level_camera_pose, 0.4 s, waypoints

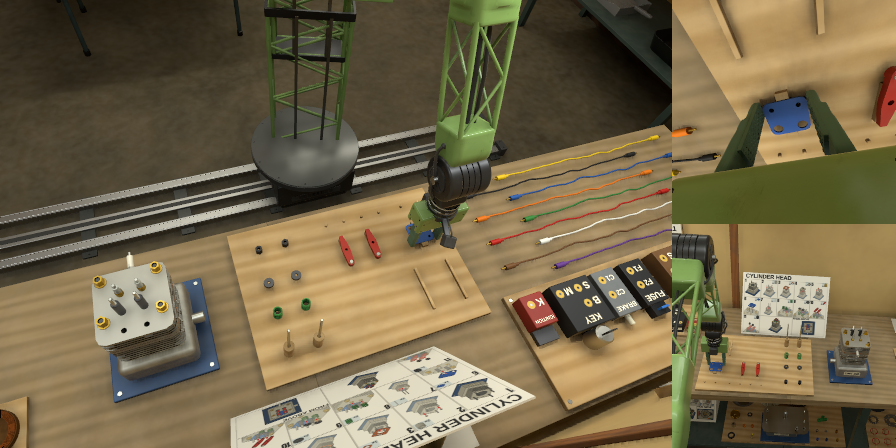R 280 840 496, 0 100 0, -94 0 -34, 55. Base. Camera 864, 8 85 53, 100 -9 0
R570710374500600500406500466055 B500500500

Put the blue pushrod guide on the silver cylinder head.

R570709374500600500406500466046
